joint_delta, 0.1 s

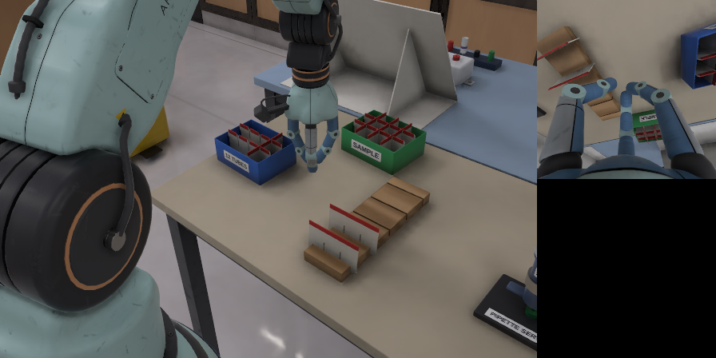R joints -18 40 101 -4 34 -17, 481 158 118, 1 -1 -100, 79 61 0, 11, tips 0 -24 146, 7 4 147, -8 4 147. Torso joints 308. Camera -101 -343 644, 55 59 -60, 70 -72 -6

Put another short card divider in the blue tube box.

R539481542503477555499t500500500i499500500m501500500
